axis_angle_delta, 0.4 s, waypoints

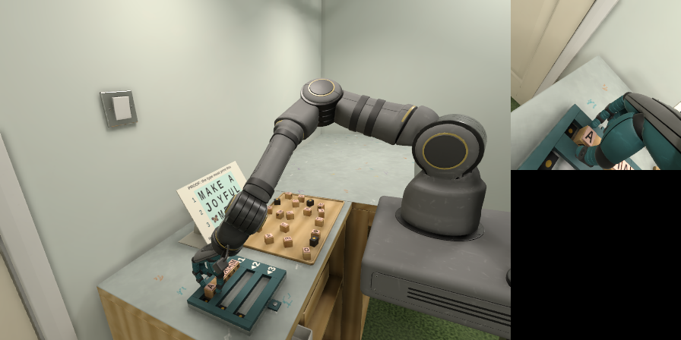R 470 250 39, -2 2 -100, 100 -2 -2, 19, tips 13 17 104, 13 61 105, 5 37 60. Base. Camera 126 595 452, 49 -81 -31, -87 -49 -7

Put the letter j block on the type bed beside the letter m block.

position: 0.1 -3.5 3.1; rotation: -0.04 -0.04 -1.00 5.2; thumb: 0.0 0.0 0.0; index: 0.0 -0.1 0.0; middle: 0.0 0.0 0.1
base: 0.0 0.0 0.0
